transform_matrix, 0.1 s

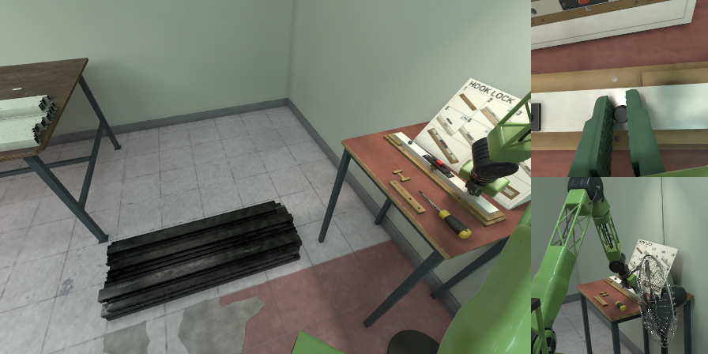R 829 -169 888, 42 -30 -86, -58 -81 0, 15. Camera 13 231 1519, 63 31 -71, 44 -90 0
matrix: 0.697 -0.582 0.419 0.829 -0.499 -0.813 -0.300 -0.169 0.515 0.000 -0.857 0.888; gripper: 0.015

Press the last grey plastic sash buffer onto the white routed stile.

matrix: 0.698 -0.581 0.418 0.829 -0.498 -0.814 -0.299 -0.169 0.514 0.000 -0.858 0.881; gripper: 0.000
